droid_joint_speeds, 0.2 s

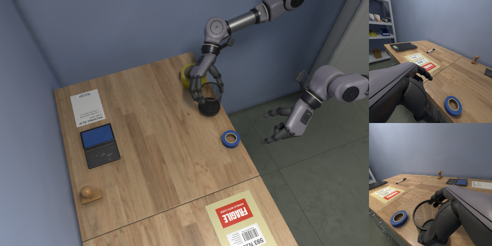R joints -7 -4 87 -128 54 155, 410 7 90, -11 67 -73, 97 23 7, 72, tips 15 5 124, 24 91 125, 5 93 125, -14 88 122, -36 86 109. L joints -41 10 130 161 44 -85, 311 209 116, 56 -37 -74, -48 -87 7, 56, tips 15 2 125, 25 -94 126, 5 -44 74, -11 -40 66, -27 -37 59. Torso joints 644. Camera 719 578 925, -18 -50 -85, -94 35 -1

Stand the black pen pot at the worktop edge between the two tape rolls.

[-0.05, 0.00, -0.08, 0.07, -0.07, -0.13, 0.41, 0.000, 0.000, 0.000, 0.000, 0.000, 0.000, 0.000, 0.000, 0.000, 0.000, 0.000, 0.000, 0.000, 0.000, 0.000, 0.00, 0.00, 0.00, 0.00, 0.00, 0.00, 0.42, 0.000, 0.000, 0.000, 0.000, 0.000, 0.000, 0.000, 0.000, 0.000, 0.000, 0.000, 0.000, 0.000, 0.000, 0.000, 0.000]
